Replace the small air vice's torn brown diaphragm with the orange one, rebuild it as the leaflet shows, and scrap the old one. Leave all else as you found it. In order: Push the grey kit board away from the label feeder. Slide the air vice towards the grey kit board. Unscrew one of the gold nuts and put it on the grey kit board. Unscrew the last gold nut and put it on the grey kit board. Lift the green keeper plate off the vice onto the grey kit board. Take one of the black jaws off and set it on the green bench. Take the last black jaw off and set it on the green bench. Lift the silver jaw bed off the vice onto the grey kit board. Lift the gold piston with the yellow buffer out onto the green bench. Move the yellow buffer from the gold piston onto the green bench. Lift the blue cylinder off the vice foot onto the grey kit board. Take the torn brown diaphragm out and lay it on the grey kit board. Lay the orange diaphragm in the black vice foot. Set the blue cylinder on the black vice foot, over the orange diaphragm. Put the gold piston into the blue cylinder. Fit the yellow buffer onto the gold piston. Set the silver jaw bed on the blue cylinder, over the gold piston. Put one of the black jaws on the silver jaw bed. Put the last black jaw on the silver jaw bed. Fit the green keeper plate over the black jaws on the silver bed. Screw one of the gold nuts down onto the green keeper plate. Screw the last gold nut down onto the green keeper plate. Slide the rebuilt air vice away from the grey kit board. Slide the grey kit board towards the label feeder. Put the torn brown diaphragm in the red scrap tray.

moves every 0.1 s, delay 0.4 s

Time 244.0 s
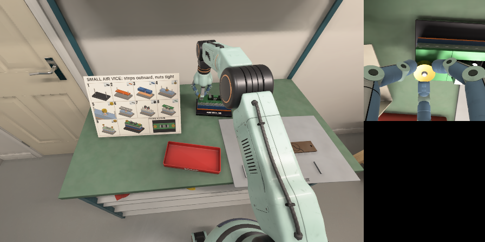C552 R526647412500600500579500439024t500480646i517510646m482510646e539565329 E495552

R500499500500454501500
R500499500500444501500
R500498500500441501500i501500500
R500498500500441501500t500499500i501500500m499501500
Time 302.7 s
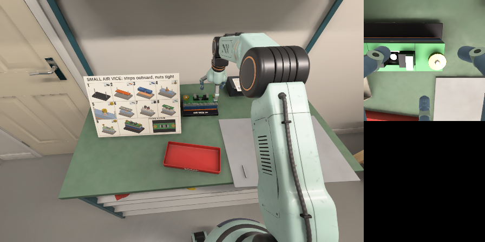C552 R540639411500599511591505458100t500442646i550529647m449529647e547550322 E495552

R495500498504484497500
R494499498504484497500
R494499497504483497500
R494500498504483497500
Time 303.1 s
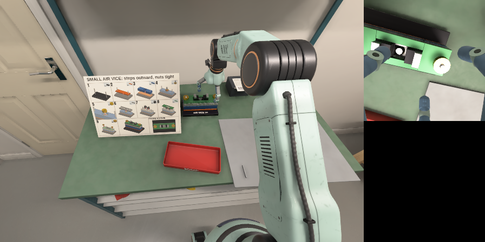C552 R537639410500599517599503484100t500442646i550529647m449529647e546546319 E495552

R494500498505484496500
R494500498504484496500
R494499498504484496500
R495500498504484495500
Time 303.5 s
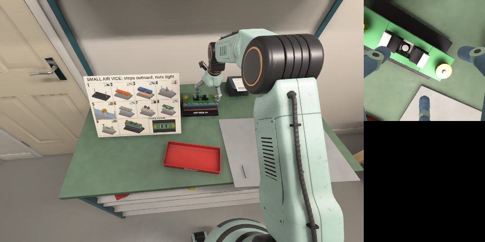C552 R535638409499597523600498509100t500442646i550529647m449529647e544542317 E495552

R495500498504484495500
R495500498503487496500
R496500499503491497500
R498500499502494498500
